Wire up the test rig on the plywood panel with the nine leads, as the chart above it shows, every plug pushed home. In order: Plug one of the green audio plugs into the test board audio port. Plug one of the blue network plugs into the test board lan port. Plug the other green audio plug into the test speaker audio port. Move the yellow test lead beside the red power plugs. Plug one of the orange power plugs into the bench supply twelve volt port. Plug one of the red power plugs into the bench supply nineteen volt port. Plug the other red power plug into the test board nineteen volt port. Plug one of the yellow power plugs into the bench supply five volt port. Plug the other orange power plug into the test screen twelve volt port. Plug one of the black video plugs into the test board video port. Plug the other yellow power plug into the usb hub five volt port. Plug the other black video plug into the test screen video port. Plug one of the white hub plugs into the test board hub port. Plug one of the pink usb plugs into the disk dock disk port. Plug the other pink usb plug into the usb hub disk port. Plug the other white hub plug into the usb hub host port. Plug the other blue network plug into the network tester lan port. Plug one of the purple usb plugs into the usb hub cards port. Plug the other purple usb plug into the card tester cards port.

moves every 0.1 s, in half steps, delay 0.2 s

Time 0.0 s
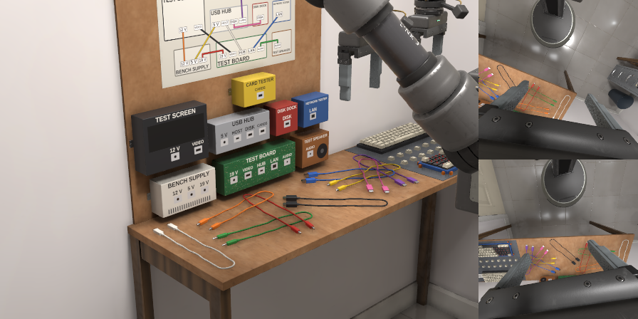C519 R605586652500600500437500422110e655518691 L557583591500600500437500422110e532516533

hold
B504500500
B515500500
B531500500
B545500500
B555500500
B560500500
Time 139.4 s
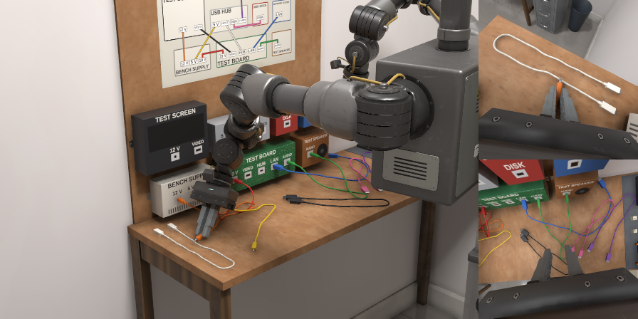C519 R566637713482597518569500572026e619543738 L468684639467582453418500558010e499588626

L492426518500558500500e490408482
L488440521500566500500
L489450523498570500500
L489452525500572500500
L491452525500572500500e473444453
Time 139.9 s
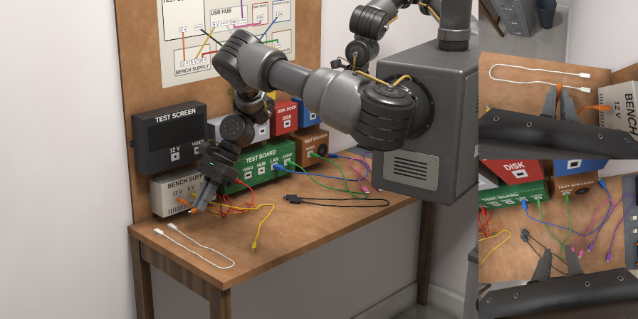C519 R567637713482597518569500572026e619543738 L466667644449582473453500588010e496567621

L491450525500572500500e464450441
L489450525500572500500e452464427
L490452527502572500500e445474414
L489452525502570500500e441486403
L491452525502572500500e438498391
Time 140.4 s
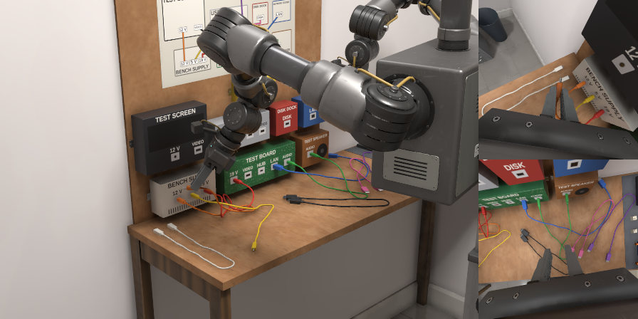C519 R567637713482597518569500572026e619543738 L464654651443582511519500598010e486556606

L492450527500572500500e443502388
L490454527500570500500e454500391
L486460530500566500500e469498409
L480472531500554500500
L475490534502532500500
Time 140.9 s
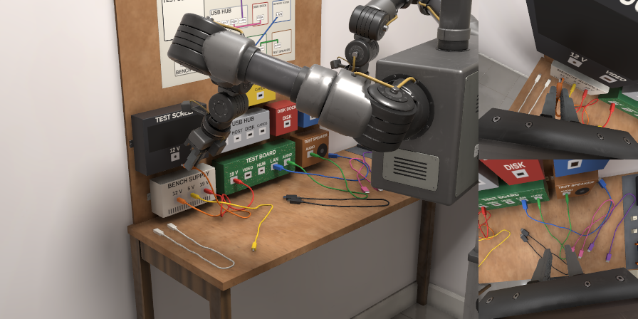C519 R567637713482597518569500572026e619543738 L462644657456582538565500576010e475555581

L477506532
L486510520500502500500
hold
hold
hold
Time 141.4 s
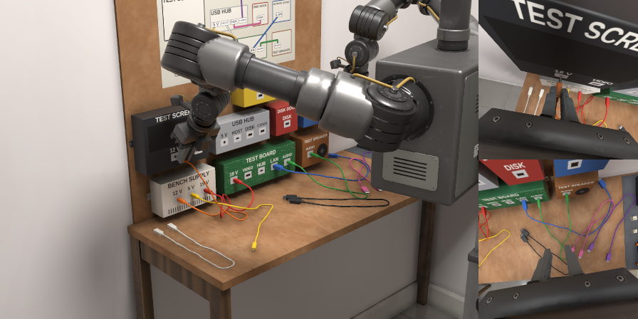C519 R567637714482597518569500572026e619543738 L457643663462581544575500566010e473557578

hold
hold
L498500502
L497500505
L494500508
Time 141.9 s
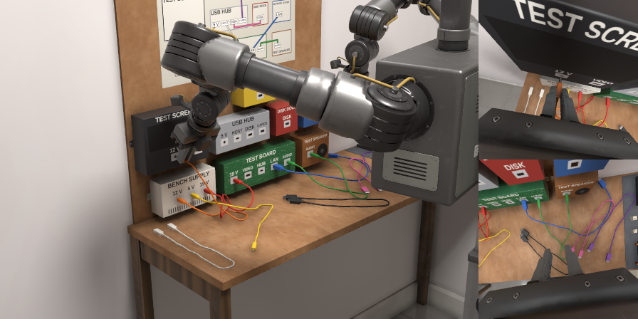C519 R567637713482597518569500572026e619543738 L457643663462581544575500566010e473557578

L492500510
L492500510
L490498510
L489498513
L487498513
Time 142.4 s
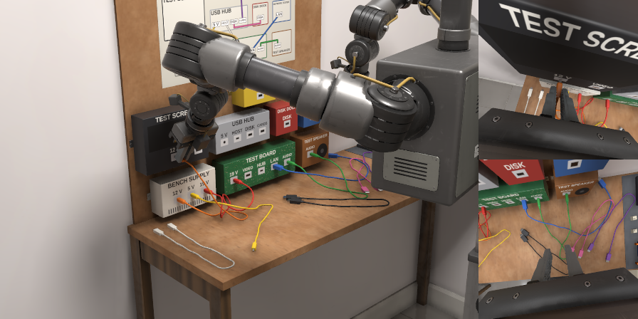C519 R567637713482597518569500572026e619543738 L456643664463582543575500566010e473558580

L485500516
L484500518503500503500
L482500521
L482500521
L479500523
